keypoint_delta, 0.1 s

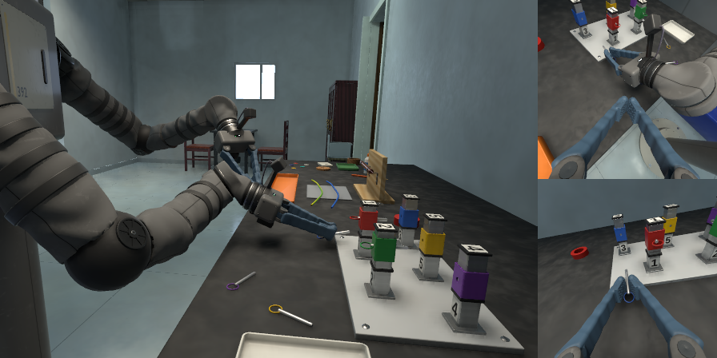R 135 249 685, 92 37 -11, -11 0 -99, 4. L -34 180 805, 39 71 -59, -83 0 -56, 0. Camera 1103, 0 20 98, 100 -2 0

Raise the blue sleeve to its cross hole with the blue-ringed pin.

R517459500486529497487529506 L500500500
